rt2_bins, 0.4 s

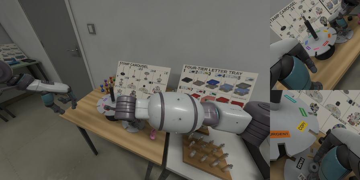R 581 176 26, 0 1 -100, 100 -2 0, 20, tips 21 30 153, 22 86 155, 9 55 92. L 419 462 169, -3 -6 -100, -91 41 0, 14, tips 22 -34 153, 23 -82 155, 9 -54 93. Base. Head 22 35. Camera 256 33 498, 76 31 -57, 38 -92 0

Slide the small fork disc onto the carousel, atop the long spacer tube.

0 128 128 128 128 128 128 238 128 135 128 129 120 128 128 128 128 128 128 128 128 128 128 225 128 128 128 128 128 128 128 128 128 128 128 128 128 128
